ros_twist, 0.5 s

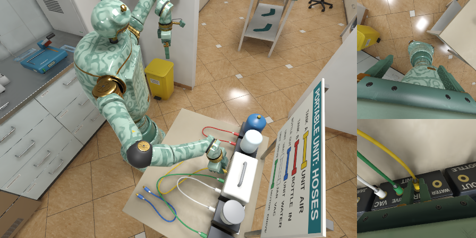R 558 -445 59, 37 -15 -92, 42 91 2, 14. L 288 139 337, 0 0 -100, 0 -100 0, 110. Base. Camera 380 -740 898, -4 58 -81, 100 1 -4

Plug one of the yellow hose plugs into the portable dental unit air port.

right_twist: {linear: {x: 0.006, y: -0.002, z: 0.000}, angular: {x: 0.00, y: 0.00, z: 0.00}}
right_gripper: {position: 0.000}
left_twist: {linear: {x: 0.000, y: 0.000, z: 0.000}, angular: {x: 0.00, y: 0.00, z: 0.00}}
left_gripper: {position: 0.110}
cmd_vel: {linear: {x: 0.000, y: 0.000}, angular: {z: 0.000}}
